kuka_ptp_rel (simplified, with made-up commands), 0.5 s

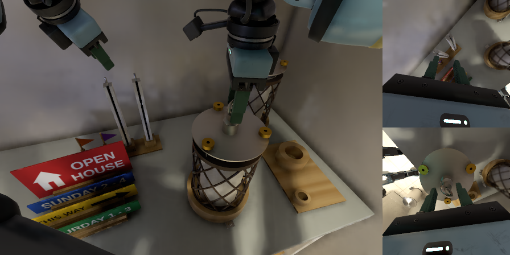R joints 137 5 -93 79 -66 93 -31, 470 34 1131, 0 0 -100, 97 25 0, 47. L joints 133 64 -80 115 -96 98 -157, 496 339 1177, 49 10 -87, -36 -88 -30, 36. Torso joints 438. Base. Head 18 44. Camera 175 25 1353, 68 22 -70, 31 -95 0

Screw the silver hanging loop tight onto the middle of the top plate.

R: PTP_REL {A1 -1.08, A2 0.24, A3 1.58, A4 0.22, A5 -1.24, A6 0.92, A7 -12.95}
R: GRIP(0.4)
L: PTP_REL {A1 0.01, A2 -0.01, A3 0.00, A4 0.10, A5 0.01, A6 0.03, A7 0.10}
